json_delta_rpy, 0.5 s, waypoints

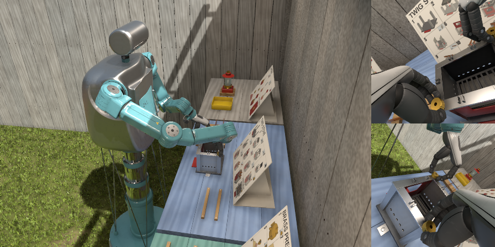R 493 -30 137, -1 0 -100, -31 95 0, 18, tips 15 31 124, 23 65 125, 6 64 125. L 379 126 138, 0 -1 -100, -92 -40 0, 21, tips 15 -29 124, 24 -65 125, 6 -65 125. Base. Camera 614 -1352 1073, -19 85 -50, 98 20 -3

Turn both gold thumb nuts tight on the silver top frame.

{"right": {"position": {"x": 0.2, "y": 1.4, "z": 0.2}, "rotation": {"roll": -0.1, "pitch": -0.4, "yaw": -7.0}, "grip": 0.04, "thumb": {"thumb_x": 0.9, "thumb_y": 14.3, "thumb_z": -3.9}, "index": {"index_x": -1.0, "index_y": -6.0, "index_z": -2.0}, "middle": {"middle_x": -0.1, "middle_y": -6.6, "middle_z": -1.8}}, "left": {"position": {"x": 0.5, "y": 0.7, "z": -0.5}, "rotation": {"roll": 0.4, "pitch": 0.0, "yaw": -6.9}, "grip": 0.03, "thumb": {"thumb_x": 1.3, "thumb_y": -14.8, "thumb_z": -3.6}, "index": {"index_x": -1.0, "index_y": 6.7, "index_z": -1.8}, "middle": {"middle_x": 0.0, "middle_y": 7.0, "middle_z": -1.9}}, "base": {"forward": 0.0, "left": 0.1, "turn_left": 0.0}}
